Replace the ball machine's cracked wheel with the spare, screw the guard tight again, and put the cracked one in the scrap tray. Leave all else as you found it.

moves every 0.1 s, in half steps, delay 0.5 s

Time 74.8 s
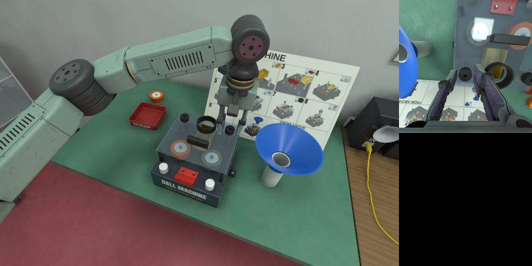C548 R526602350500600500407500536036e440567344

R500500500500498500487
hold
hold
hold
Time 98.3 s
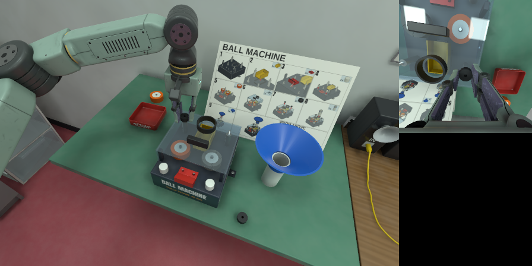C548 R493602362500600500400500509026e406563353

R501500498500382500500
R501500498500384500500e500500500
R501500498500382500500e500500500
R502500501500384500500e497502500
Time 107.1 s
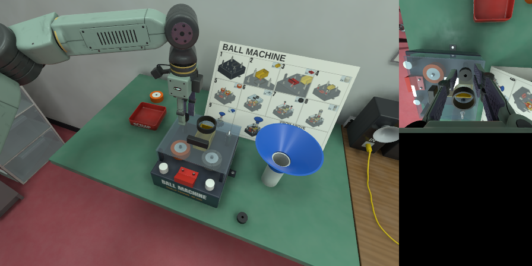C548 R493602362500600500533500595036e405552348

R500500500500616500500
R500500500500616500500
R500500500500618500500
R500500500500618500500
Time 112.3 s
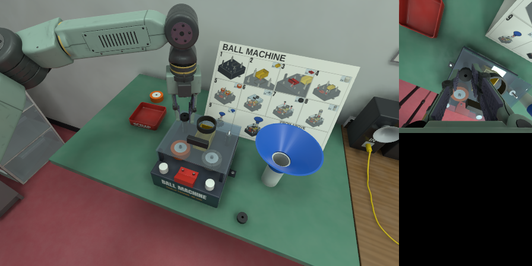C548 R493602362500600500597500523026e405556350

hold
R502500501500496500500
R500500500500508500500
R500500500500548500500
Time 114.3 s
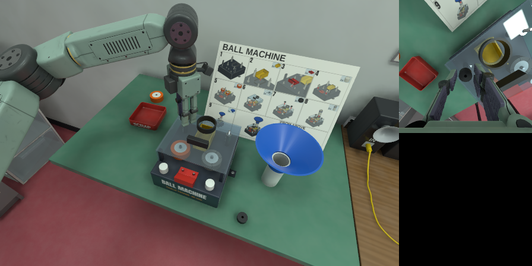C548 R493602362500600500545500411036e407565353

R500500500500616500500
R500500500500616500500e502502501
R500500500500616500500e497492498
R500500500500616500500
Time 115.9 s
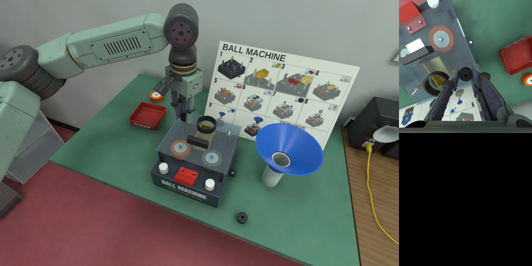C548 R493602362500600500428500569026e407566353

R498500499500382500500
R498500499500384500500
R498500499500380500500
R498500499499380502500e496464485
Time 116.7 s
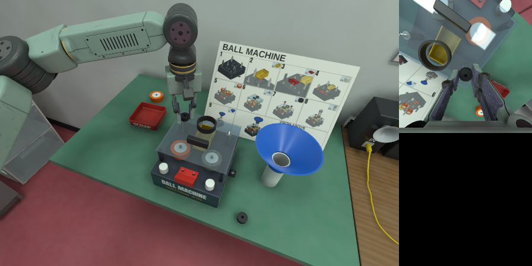C548 R493602362501600500406501467026e405560352

R501500498500384500500
R501500498500384500500e500506503
R501500498500382500500e500504503
R503500500500382500500e497502500
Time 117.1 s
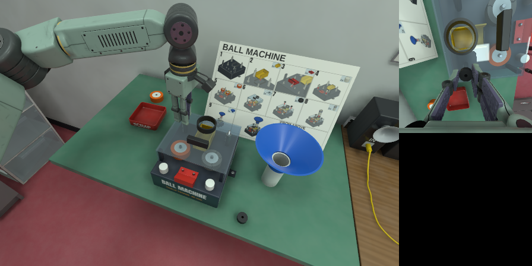C548 R493602362500600500465500407026e405556350

R502500501500380500500e500502500
R502500501500384500500
R502500501501382498500e500500500
R502500501501382498500
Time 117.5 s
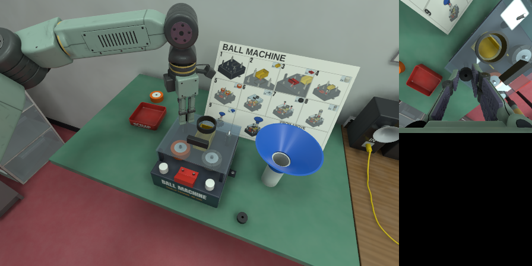C548 R493602362500600500547500412026e405556350

R502500501500384500500e502502501
R502500501500382500500e500504503
R502500501500382500500
R502500501500382500500e499488494
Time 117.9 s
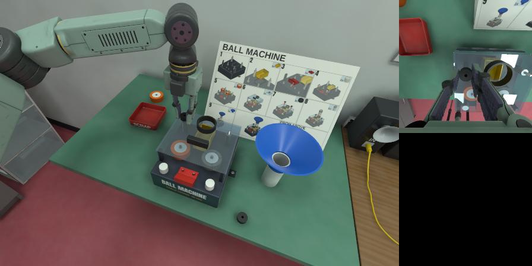C548 R493602362500600499598500480026e405555349

R502500501502390501490e498500499
R500498503500432500500
R499494502500474500500
hold
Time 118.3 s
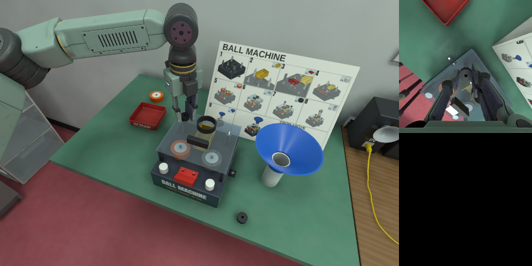C548 R493601362500600500579500561026e405556350

hold
hold
R500484500500504500500
R499468504500512500500
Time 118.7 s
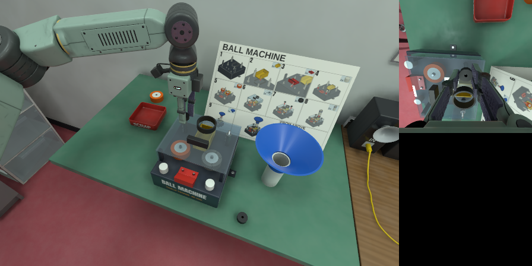C548 R493601362500600499528501596026e405554349

R499456519500544500500
R499456536500580500500
R498474555500598500500
R497494566501608498500
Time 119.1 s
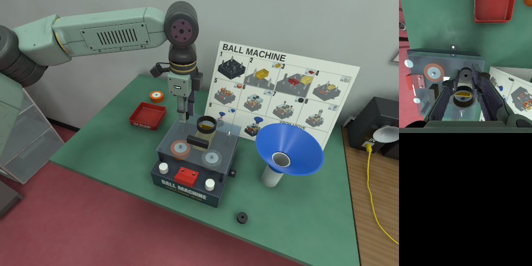C548 R493600362500600499528501596025e405554349

R496520568503610500500
R496538561503608500500
R496552554502610501500
R495560548500610500500
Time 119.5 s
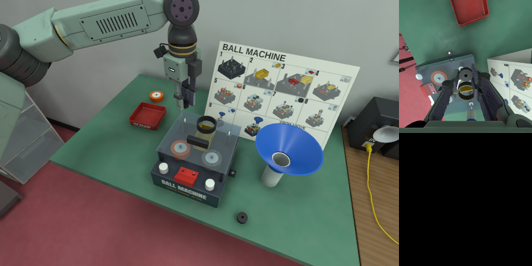C548 R493592368500600499563500578025e407553348

R495564538501610498500
R495566531501608498500
R495570521501608498500
R497572515500608500500
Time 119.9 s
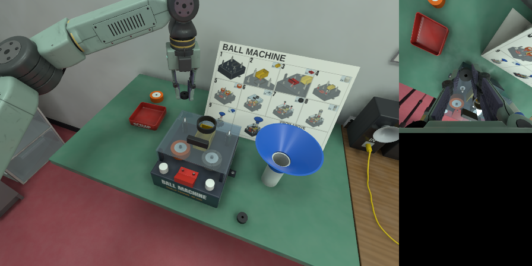C548 R492597381500600499600500509025e410560351

R497574508500610500500e487550511
R499570502501604498500e487550511
R498564499501584498500
R499550502500556500500
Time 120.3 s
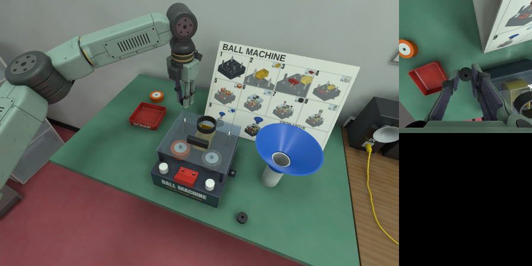C548 R491610389500600499575500434025e410569354

R500534500500530500500
R500522500
R500510500
R500504500500500500511
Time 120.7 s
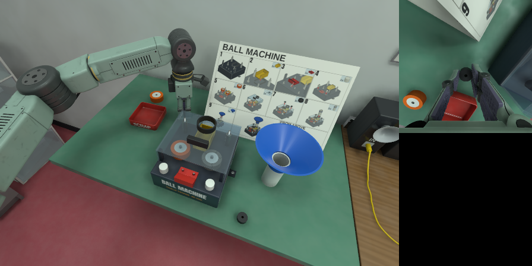C548 R490626390500600500507500400025e408579357

hold
hold
hold
hold
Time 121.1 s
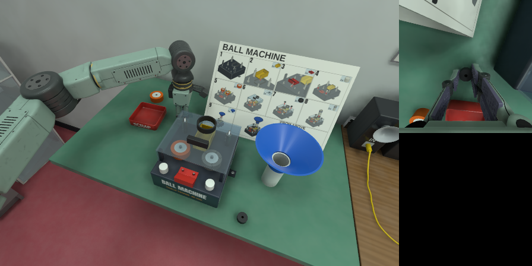C548 R490633391500600500488500401025e407584357

hold
R500482500
R500462500
R504438498500502500500
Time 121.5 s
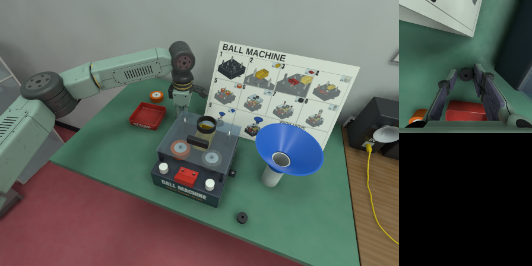C548 R490633391500600500488500401036e407584357

R508424496500504500500
R514410490500506500500
R517400483500508500500e530430482
R520400468500510500500e523428477
R521406456500510500500
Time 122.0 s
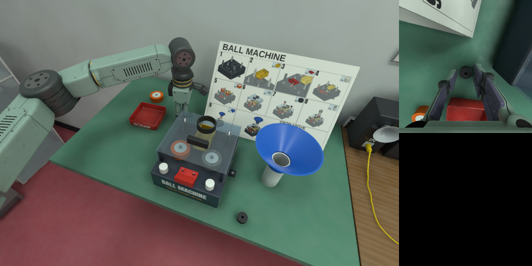C548 R490629391500600500488500401036e407582357

R523420440499508502500
R522430427500508500500
R520444414500508500500
R517458404500508500500
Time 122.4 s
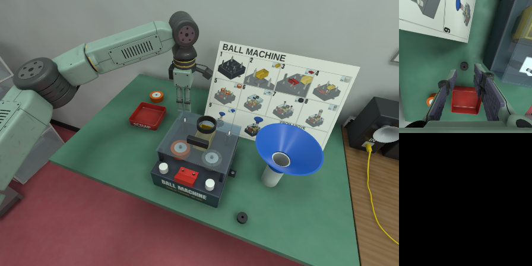C548 R493611388500600500484500401036e412571354

R518476400499508502500
R517490397499510502500
R515510400499508502500
R513526406498508499500
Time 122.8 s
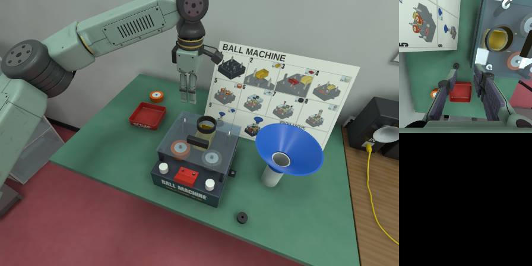C548 R497592376500600500477500403036e416560350

R509544433498508499500
R503556461
R500554486497502500500
R501548496
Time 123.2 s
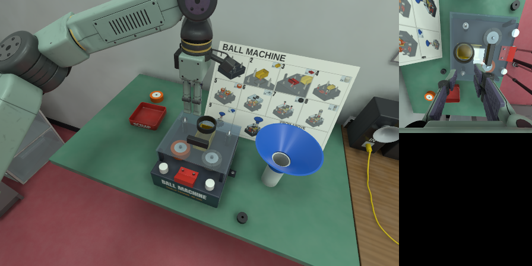C548 R501586355500600501471501404036e417556348

R501534498
R500524500
hold
hold
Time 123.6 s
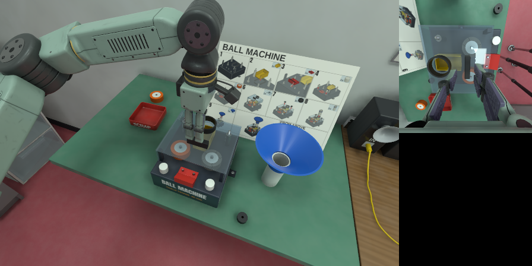C548 R503594340500600501466501406036e417558349

hold
R502500501500500500464
hold
R500500500
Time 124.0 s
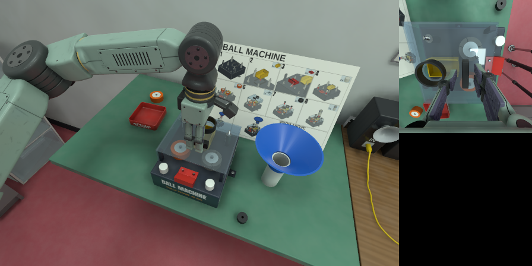C548 R503602339500600500466500406036e416562351

hold
hold
hold
hold
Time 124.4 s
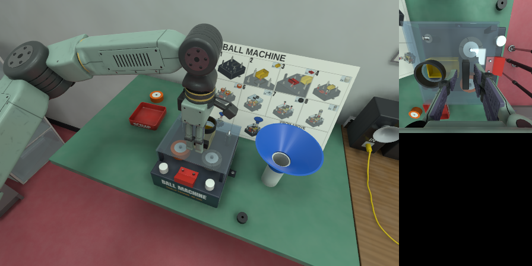C548 R503603339500600500466500406033e416562351

hold
hold
hold
R500482500
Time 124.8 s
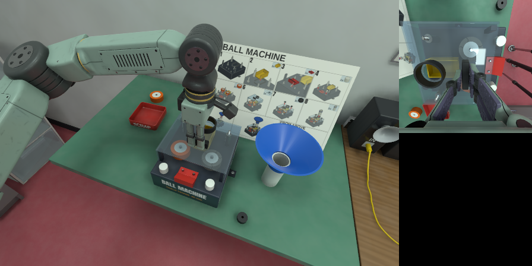C548 R503603339500600500466500406014e416562351

R500464500
R500448500
R500438500
R500434500
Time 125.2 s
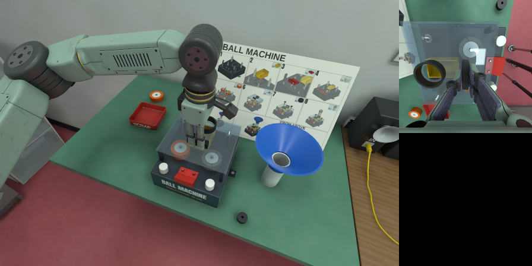C548 R503603339500600500466500406014e416562351

R496434499
R478436507
R459434513
R431444517
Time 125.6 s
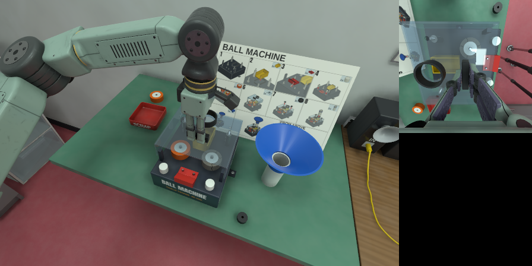C548 R503595339500600499466499406014e417559349

R411460518
R397478517e409506511
R392494517
R394512515
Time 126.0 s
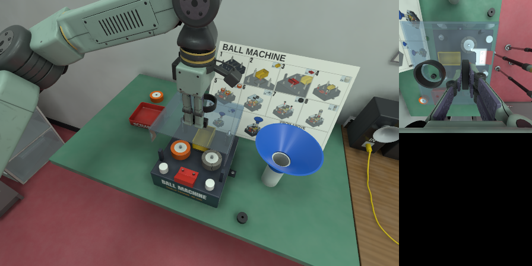C548 R499579341500600500466500406014e415551346

R397526513
R399540511e388514489
R406550511e392516482
R416566511e403532485
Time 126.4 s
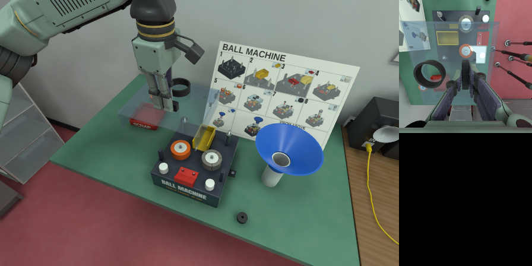C548 R481574344501600500466500406014e402550347

R430578512e409526477
R447588509e427524478
R461594507
R478596507
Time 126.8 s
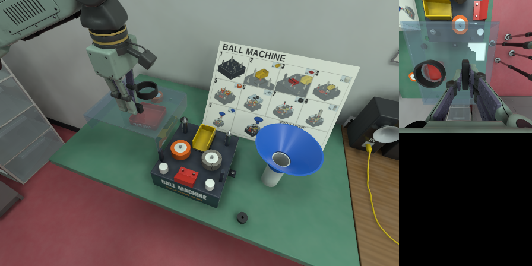C548 R459580346500600500466500406014e379555347

R488594506
R494576501
R498552499
R500532500
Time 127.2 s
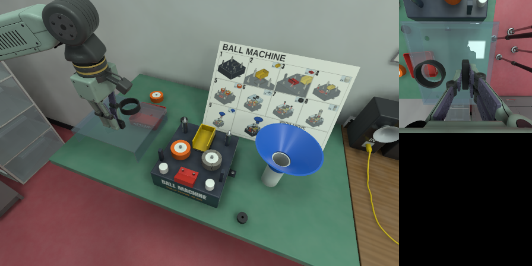C548 R445598348500600500466500406014e360561343

R500518500
R500506500
R500502500501500498522
hold
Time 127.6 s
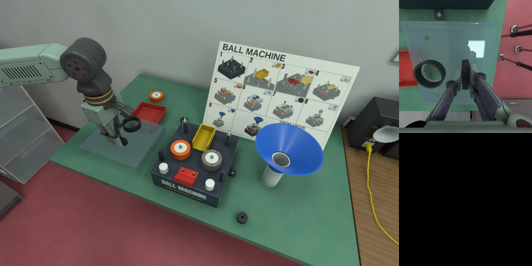C548 R443617349500600500465499406014e355571344

R500500500500500500500
hold
hold
hold
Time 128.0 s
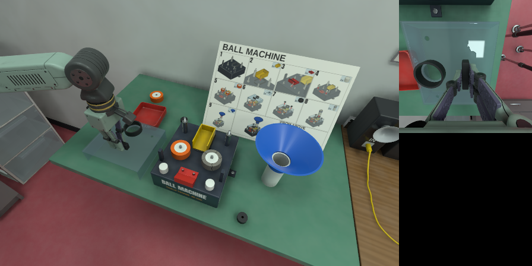C548 R443620349500600500466500406014e354573344

hold
hold
R500480500
R501460498500502500534
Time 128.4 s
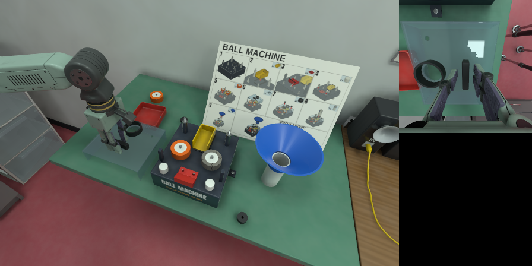C548 R443620349500600500466500406036e354573344

R512442497500516500500
R529430494500534500500
R555428488500548500500
R580432481500556500500
R595442477500560500500
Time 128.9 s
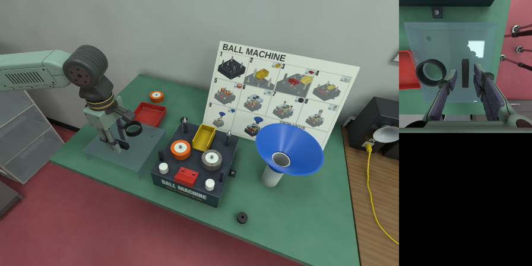C548 R443618349500600500465500406036e354573344

R601452476500560500500
R605462474500560500500
R607472473500560500500
R609482472501560498500
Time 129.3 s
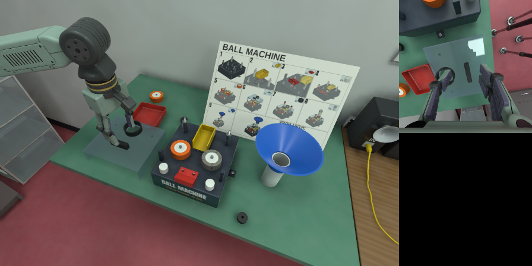C548 R451603347500600500442500419064e362567346

R610492473501558498500
R610504473501558498500e606492490
R609518475501560498500e597488481
R601536476501558498500
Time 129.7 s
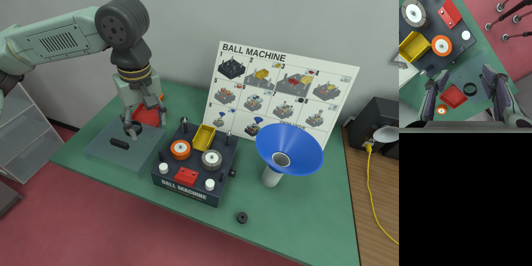C548 R473593342500600499412499452070e385562352

R588552480501554498500
R559562486501544498500
R529564494501530496500
R510560500501516496500
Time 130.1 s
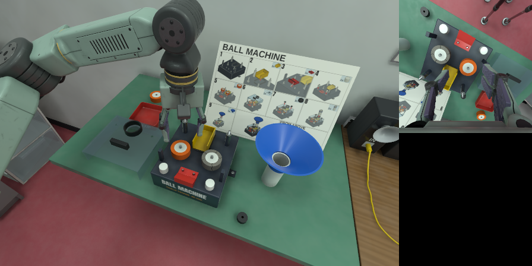C548 R497592336499600499400499494070e410561351

R502554501
R500538500500500500500
R500524500
R500510500
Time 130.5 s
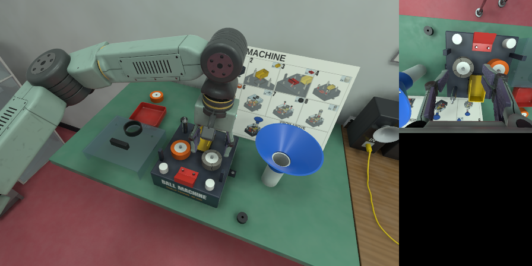C548 R513603332499600500405499530070e427565348

R499504502500500500460
R499500502500500500460
R500500500500500500460
R500500500500500500460
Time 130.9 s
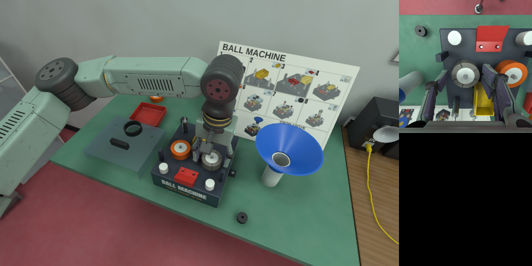C548 R513613332500600500406500535070e427571350

R500500500500500500460
R500500500500500500490
R500500500500500500490
R500500500500500500490
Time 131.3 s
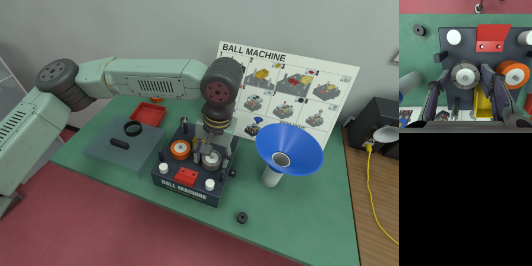C548 R513614333500600500406500535060e427571351

hold
hold
R500482500
R500462500
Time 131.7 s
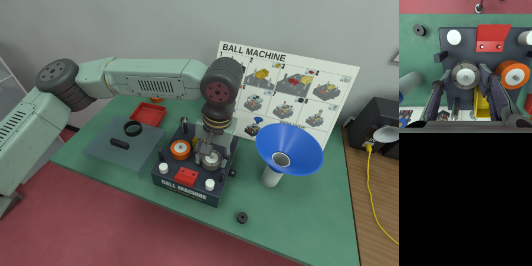C548 R513614332500600500406500535054e427571351

R499448502
R494444505
R479436522500498500500
R464432540500496500500
R448440559500496500500
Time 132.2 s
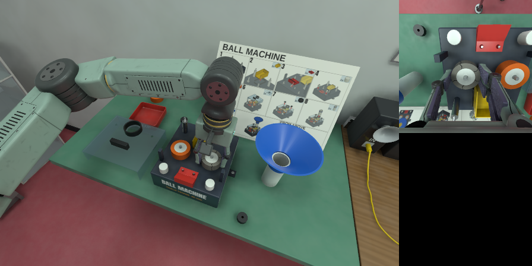C548 R513613332500600500406500535054e427571350

R438454569
R430472578500496500500
R426488583e427488509
R427506581499496502500e425486505
